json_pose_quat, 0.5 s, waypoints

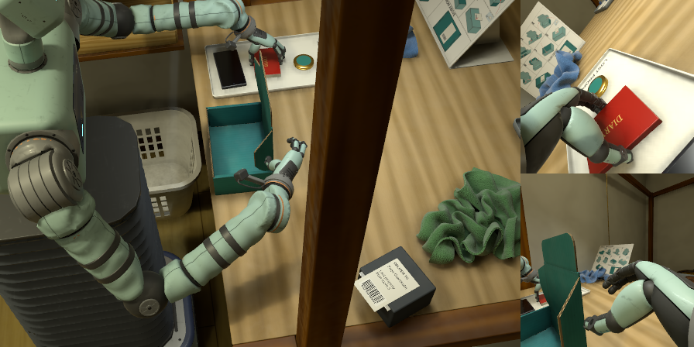R 491 -56 973, -10 84 -53, 87 33 36, 48, tips 13 9 105, 18 70 105, 4 70 105. L 535 401 816, 0 0 -100, -100 7 0, 66, tips 13 -3 104, 18 -81 105, 3 -82 105. Base. Camera 309 -953 2082, 9 60 -79, 99 -17 -1
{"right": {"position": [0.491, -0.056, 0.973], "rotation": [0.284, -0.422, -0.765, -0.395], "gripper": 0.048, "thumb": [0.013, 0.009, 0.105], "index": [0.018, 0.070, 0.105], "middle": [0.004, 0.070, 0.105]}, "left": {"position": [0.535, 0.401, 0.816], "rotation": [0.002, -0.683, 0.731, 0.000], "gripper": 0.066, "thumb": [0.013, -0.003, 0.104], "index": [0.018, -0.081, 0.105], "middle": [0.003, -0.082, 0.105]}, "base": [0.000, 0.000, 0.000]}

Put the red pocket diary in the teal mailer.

{"left": {"position": [0.485, 0.359, 0.890], "rotation": [0.001, -0.683, 0.731, 0.001], "gripper": 0.051, "thumb": [0.015, -0.033, 0.100], "index": [0.017, -0.060, 0.105], "middle": [0.004, -0.071, 0.105]}}
